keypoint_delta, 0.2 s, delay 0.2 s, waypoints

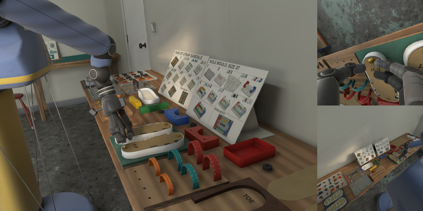R -159 423 892, 27 92 -29, 10 27 96, 18, tips 0 -21 159, 15 19 160, -15 20 160. Base. Camera 474, -3 32 95, 100 9 0

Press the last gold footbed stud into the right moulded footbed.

R504497497498504506486506515t500499501i500500500m500499500 B500500499
